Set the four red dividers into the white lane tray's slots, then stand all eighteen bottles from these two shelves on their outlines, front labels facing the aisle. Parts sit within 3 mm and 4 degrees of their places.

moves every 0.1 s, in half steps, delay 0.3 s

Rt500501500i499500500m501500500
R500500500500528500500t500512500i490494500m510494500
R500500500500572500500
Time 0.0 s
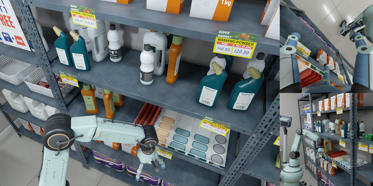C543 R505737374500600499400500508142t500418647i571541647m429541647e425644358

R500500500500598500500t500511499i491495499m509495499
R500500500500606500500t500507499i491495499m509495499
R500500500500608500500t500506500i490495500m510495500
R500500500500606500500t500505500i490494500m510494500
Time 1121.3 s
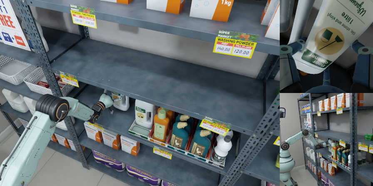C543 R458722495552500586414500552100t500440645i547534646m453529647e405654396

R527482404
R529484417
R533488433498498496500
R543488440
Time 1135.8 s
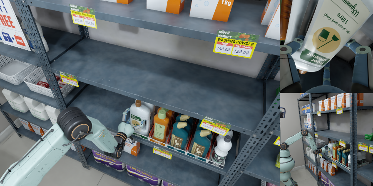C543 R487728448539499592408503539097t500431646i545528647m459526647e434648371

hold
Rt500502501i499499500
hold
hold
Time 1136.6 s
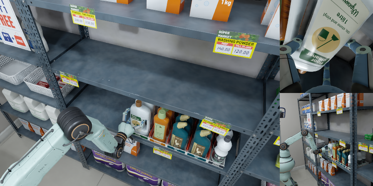C543 R487728448539499592408503539100t500429646i545529647m459526647e434649371

Ri502501500m498501500
Ri502501500m498501500
Ri502501500m498501500
Ri502501500m498501500
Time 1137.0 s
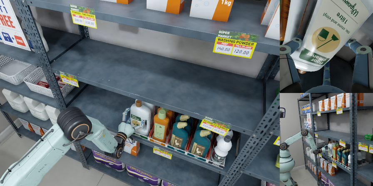C543 R487728447539499592408503539103t500428645i547530647m457527647e434649371

Ri502501500m498501500
Ri502501500m498501500
Ri502501500m498501500
Rt500501500i502501500m498501500
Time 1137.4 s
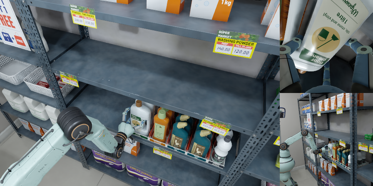C543 R487728447539499592408503539107t500428645i549531647m454528647e434649371

Ri505503500m494503500
R500500504500504500500
R499500506500508500500t500501500i504503500m495503500
R501500508500512500500i504502500m496502500
R503500508500514500500m497502500
R501500506500512500500i503502500m497502500
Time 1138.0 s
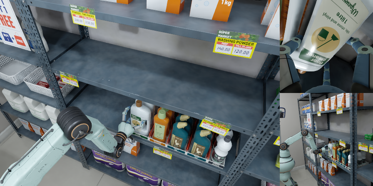C543 R487728448541499591409503541115t500428645i555534648m448531647e434649371

R502500504500508500500t500501500i503502500m497502500
Rm497502500
hold
Rm498501500
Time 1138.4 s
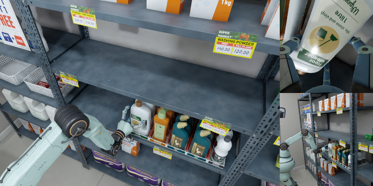C543 R488728449549499587413503549121t500427645i558536648m445534648e431648374

Rm498501500
hold
hold
Rt500504502i499497500m502497500
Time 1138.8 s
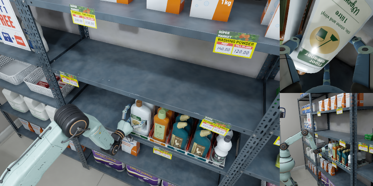C543 R488728449549499587413503549124t500427644i560537648m442535648e431648375

Rt500510502i494494501m506495501
Rt500509502m506495501
Ri494495501m507496501
Rt500506501i495497501m506496501
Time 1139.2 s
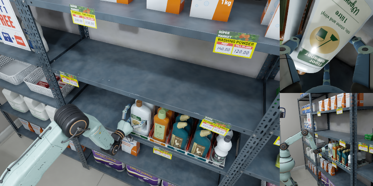C543 R488728449549499587413503549123t500428645i559536648m442534648e431648375

Ri496498500
Ri497498500m503498500
Ri497497500
Ri497496500
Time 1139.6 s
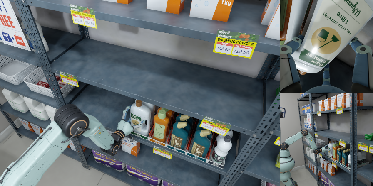C543 R488728449550499587413503550110t500432646i553531649m449530649e431648374

Rm502499499
R498500502
hold
Ri498497500m502498499
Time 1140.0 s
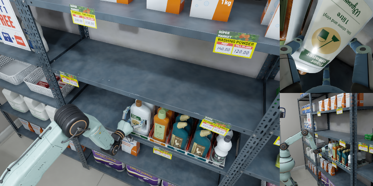C543 R488728449550499587413503550106t500432646i551530649m452528649e431648375

hold
hold
hold
hold
hold
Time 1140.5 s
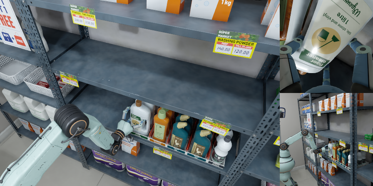C543 R488728449550499587413503550105t500431646i551530648m454527648e431648375

hold
hold
Rt500512501i495496500m506496500
Rt500513501
hold
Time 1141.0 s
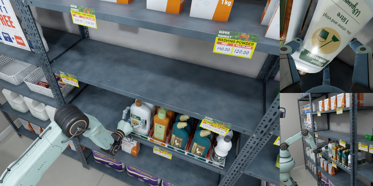C543 R488728450550499587413503550105t500431646i551530648m454527647e431648375

Rt500513501i497496500
Rm504495500
Ri498496500m503495500
hold
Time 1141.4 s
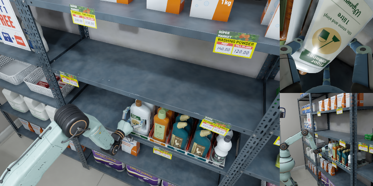C543 R488728450549499587413503549102t500433646i550531648m455527647e431648375

hold
hold
R498500498498498500500
R498500496498496500500
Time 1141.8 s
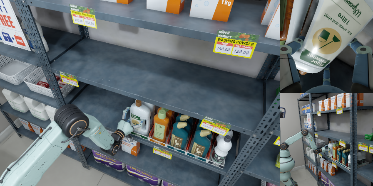C543 R488728450550499587413503550103t500434646i550531648m455528648e431648375

R498500496500496500500
R498500496500496500500
R499500494500496500500
R499500494500494500500
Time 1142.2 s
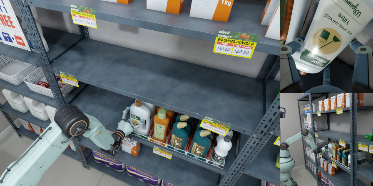C543 R488728449548500588412503548103t500434646i550532648m455528648e431648374

R499500494
R499500494498496500500
hold
R498500498500498500500
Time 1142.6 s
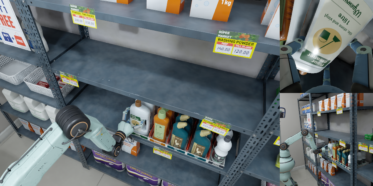C543 R488728448545499589411503545103t500434646i550532648m455528648e433648373

hold
R500500500
hold
R500500502
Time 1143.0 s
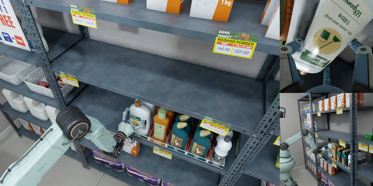C543 R488728448543500590410503543103t500434646i550532648m455528648e433648372

hold
hold
hold
Rt500506501i506503499m493504499
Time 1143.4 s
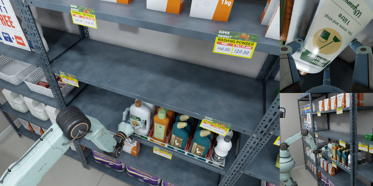C543 R488728448543500590410503543103t500434646i550532648m455528648e433648372

Rt500508502i507504499
Ri507504499
Rt500509501i507503499m493503499
Rt500509500m493502499
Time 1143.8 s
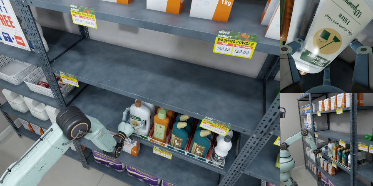C543 R488728448543500590410503543105t500434646i551533648m453530647e433648372

Rt500509500i502500501
Ri500500501m498500501
Rt500506499i498498502m502499502
Rt500504499
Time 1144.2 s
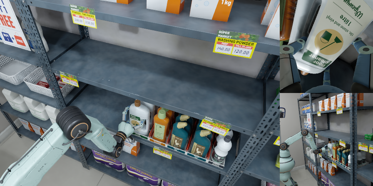C543 R488728448543500590410503543114t500439647i559537647m445534646e433648372

Rt500502500
Rt500503499i499499501m502499501
Rt500505500i501499500m498501500
Ri502500500m497502500
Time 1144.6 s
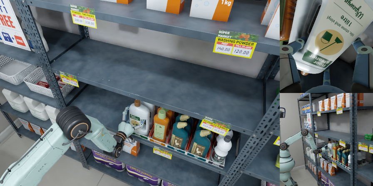C543 R488728448543500590410503543114t500438646i558537648m445534648e433648372

R500500500t500509501i502501499m496502499
Ri502502499m497502500
R502500498t500509501i502502498m497502500
Rt500509501i503501498
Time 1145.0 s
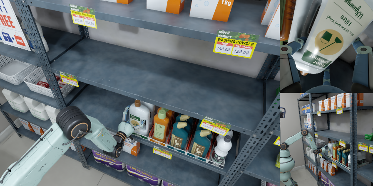C543 R488728448543500590410503543116t500438646i559537649m444534648e433648372

R502502498i502499499
R502502498t500506500i502496500
Rt500503500i500494502m500499500
Rt500500499
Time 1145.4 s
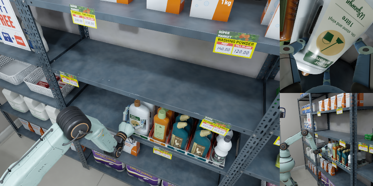C543 R489727447543500590410503543118t500442647i560540647m441537648e434648372

hold
hold
hold
Rt500499501i498499502m497500500
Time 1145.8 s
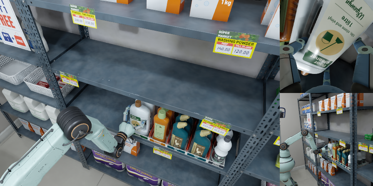C543 R489728447543500590410503543118t500439646i560538648m441536648e434648371

Ri497500502
Rt500501501m497500500
Rt500504501i500501501m497501500
Rt500504500i504502499
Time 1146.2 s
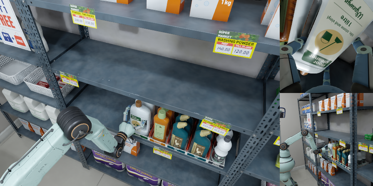C543 R489728447543500590410503543119t500437646i560537649m440536648e434648371

Rt500503500i505502499m498501500
Rt500501499i506502498m497501499
Ri504502499m497501499
Rt500500499i503502499m497501499
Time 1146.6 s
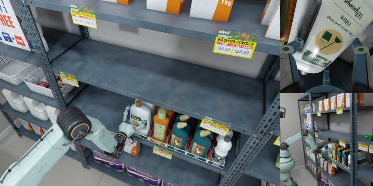C543 R489728447543500590410503543123t500437647i560538650m436537648e434648371

Rt500502500i502501500
Rt500503500i502501499m499501500
Rt500505500i502501499m499501500
Rt500507500i502501499m499501500
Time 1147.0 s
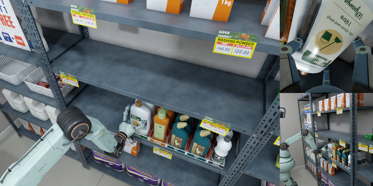C543 R489728447543500590410503543129t500436646i565540649m433538647e434648371

R498500502t500508501m499501500
Rt500509501
R496500504t500509501
Rt500507500
